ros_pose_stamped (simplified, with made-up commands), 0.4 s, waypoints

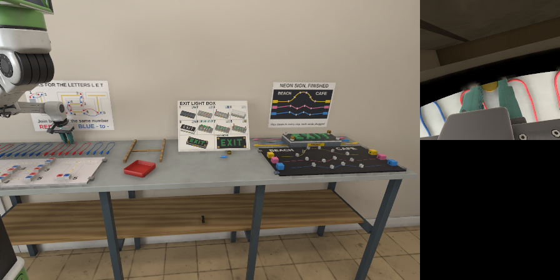R 908 223 19, 28 0 -96, -7 -100 -2, 25. Base. Camera -460 -474 537, 93 -11 -36, -11 -99 2
pose: {position: {x: 0.9082, y: 0.2228, z: 0.0186}, orientation: {x: -0.990, y: 0.034, z: -0.139, w: 0.004}}
gripper: {position: 0.0249}
base: {forward: 0.0000, left: 0.0000, turn_left: 0.000}

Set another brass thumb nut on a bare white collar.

pose: {position: {x: 0.9080, y: 0.2234, z: 0.0211}, orientation: {x: -0.990, y: 0.032, z: -0.135, w: 0.004}}
gripper: {position: 0.0000}
base: {forward: 0.0000, left: 0.0003, turn_left: 0.000}
